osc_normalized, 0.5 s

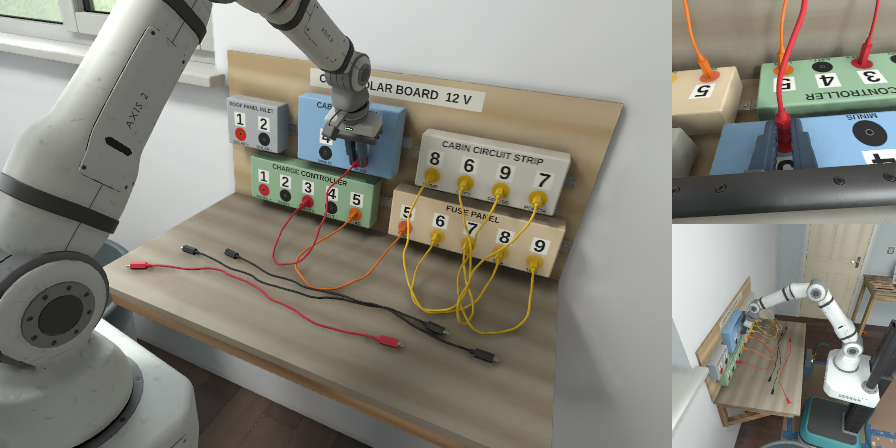R 741 25 208, 40 6 -91, -15 99 0, 13. Camera -70 -435 547, 75 47 -48, 55 -83 6

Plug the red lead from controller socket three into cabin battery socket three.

[0.090, 0.010, 0.006, 0.000, 0.000, 0.000, 1.00]
